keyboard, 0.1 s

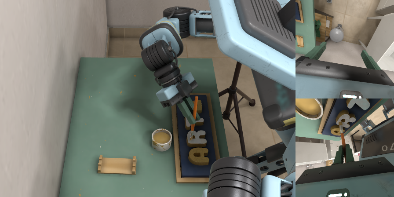R 148 884 743, 52 70 -50, 70 -1 71, 9. L 124 686 275, 0 100 0, 2 0 -100, 110. Base. Camera 1016, 1 73 68, 100 -2 0

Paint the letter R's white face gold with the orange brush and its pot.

R> a2 s2 x9
